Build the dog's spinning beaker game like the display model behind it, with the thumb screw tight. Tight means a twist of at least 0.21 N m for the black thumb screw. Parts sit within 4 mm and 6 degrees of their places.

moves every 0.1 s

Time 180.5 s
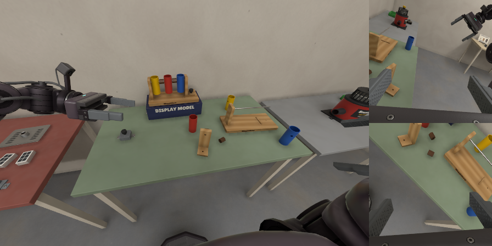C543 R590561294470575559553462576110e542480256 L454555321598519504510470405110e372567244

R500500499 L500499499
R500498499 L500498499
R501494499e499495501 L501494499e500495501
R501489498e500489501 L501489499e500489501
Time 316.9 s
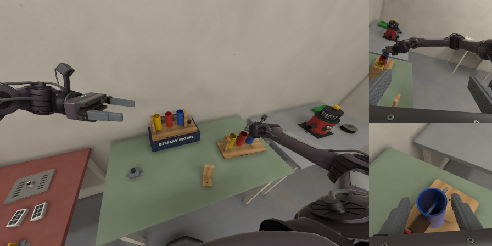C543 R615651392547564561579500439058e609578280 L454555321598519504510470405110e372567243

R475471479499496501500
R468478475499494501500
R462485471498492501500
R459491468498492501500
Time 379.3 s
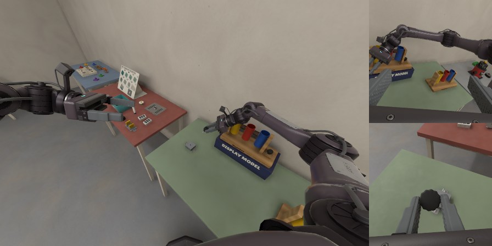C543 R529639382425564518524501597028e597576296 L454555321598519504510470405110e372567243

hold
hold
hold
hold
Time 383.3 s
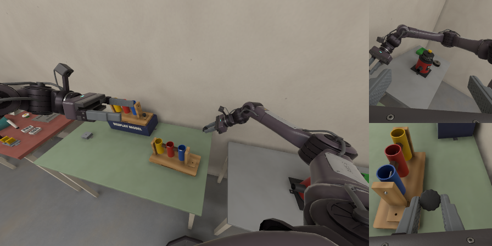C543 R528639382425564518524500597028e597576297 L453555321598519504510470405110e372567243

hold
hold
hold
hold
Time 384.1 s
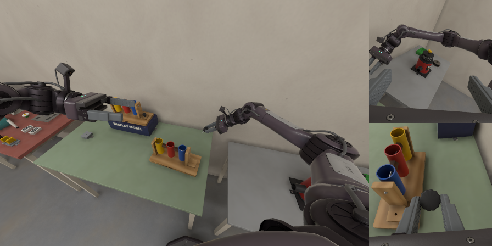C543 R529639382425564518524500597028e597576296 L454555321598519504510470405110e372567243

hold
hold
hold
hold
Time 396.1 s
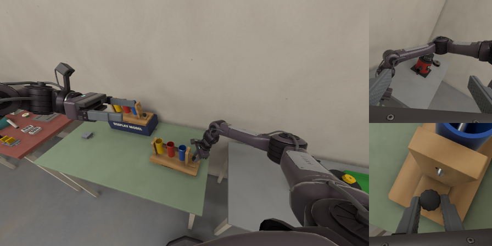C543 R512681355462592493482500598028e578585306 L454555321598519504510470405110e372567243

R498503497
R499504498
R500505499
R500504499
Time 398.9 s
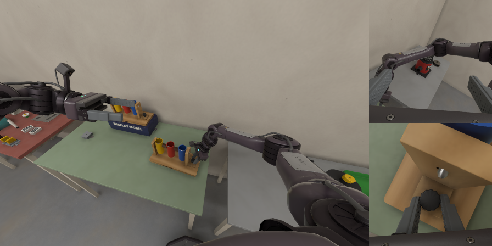C543 R511686356461592492482500598028e575587306 L454555321598519504510470405110e372567243

hold
hold
hold
hold
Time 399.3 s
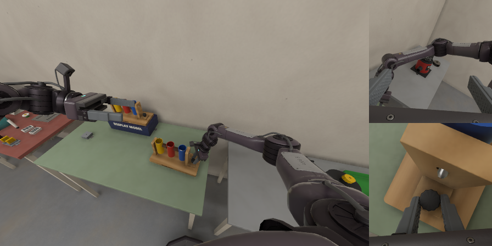C543 R511686356461592492482500598028e575587306 L454555321598519504510470405110e372567243

hold
hold
hold
hold
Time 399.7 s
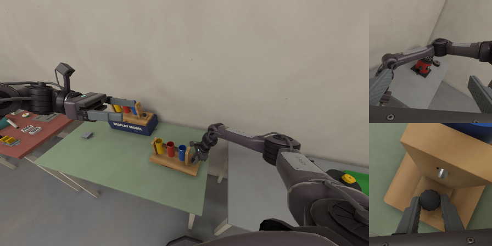C543 R511686356461592492482500598028e575587306 L454555321598519504510470405110e372567243

hold
hold
hold
hold
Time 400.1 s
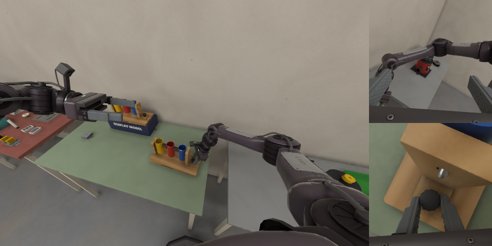C543 R511686356461592492482500598028e575587306 L454555321598519504510470405110e372567243

hold
hold
hold
hold
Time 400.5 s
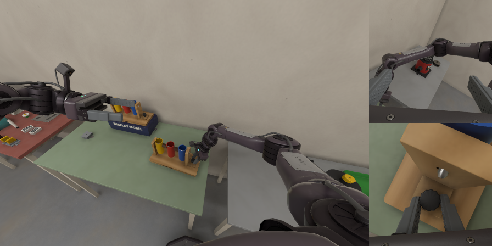C543 R511686356461592492482500598028e575587306 L454555321598519504510470405110e372567243

hold
hold
hold
hold
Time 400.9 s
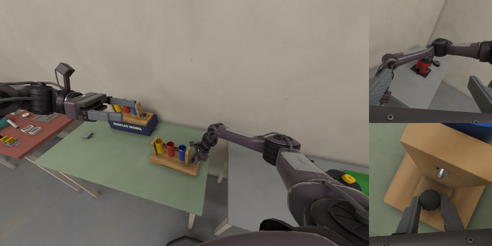C543 R511686356461592492482500598028e575587306 L454555321598519504510470405110e372567243

hold
hold
hold
hold
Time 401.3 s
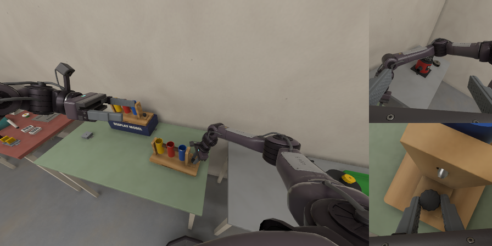C543 R511686355461592492482500598028e575587306 L454555321598519504510470405110e372567243

hold
hold
hold
hold
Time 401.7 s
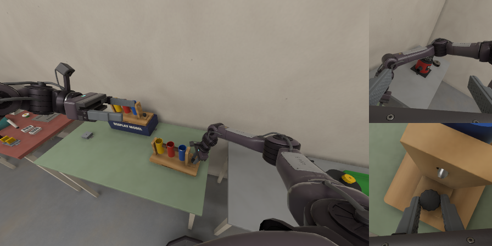C543 R511686355461592492482500598028e575587306 L454555321598519504510470405110e372567243

hold
hold
hold
hold
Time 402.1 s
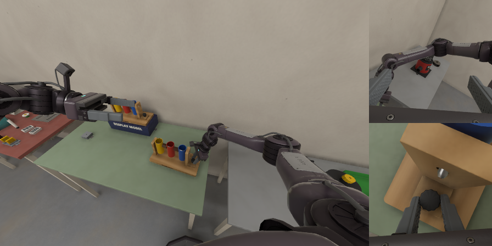C543 R511686355461592492482500598028e575587306 L454555321598519504510470405110e372567243

hold
hold
hold
hold
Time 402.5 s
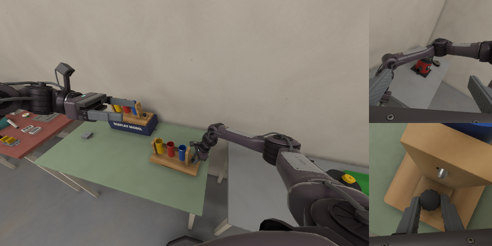C543 R511686355461592492482500598028e575587306 L454555321598519504510470405110e372567243

hold
hold
hold
hold
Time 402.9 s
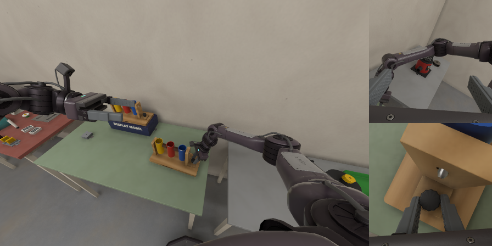C543 R511686355461592492482500598028e575587306 L454555321598519504510470405110e372567243

hold
hold
hold
hold
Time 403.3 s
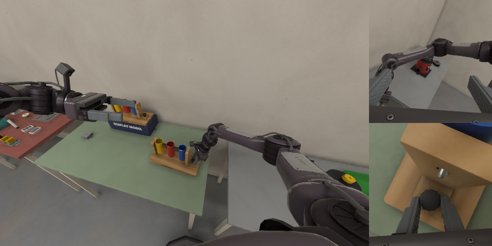C543 R511686355461592492482500598028e575587306 L454555321598519504510470405110e372567243

hold
hold
hold
hold
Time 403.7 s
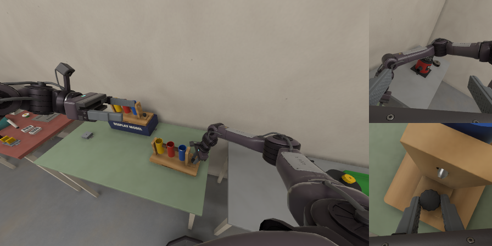C543 R511686355461592492482500598028e575587306 L454555321598519504510470405110e372567243

hold
hold
hold
hold
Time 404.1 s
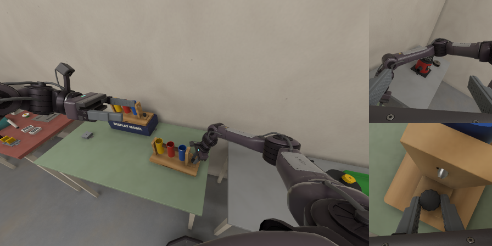C543 R511686355461592492482500598028e575587306 L454555321598519504510470405110e372567243

hold
hold
hold
hold
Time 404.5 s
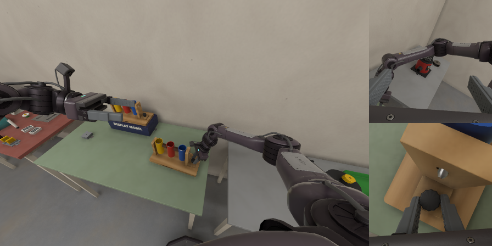C543 R511686355461592492482500598028e575587306 L454555321598519504510470405110e372567243

hold
hold
hold
hold
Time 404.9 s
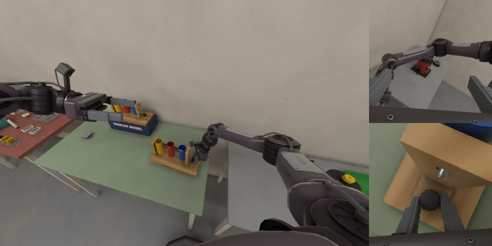C543 R511686355461592492482500598028e575587306 L454555321598519504510470405110e372567243

R500501498500520500500 L498505501500499501460
R500501497500539500500 L495513503501497502460
R500501497500547500500 L491525506502494503460
R500501497500547500500 L486535510502492504500
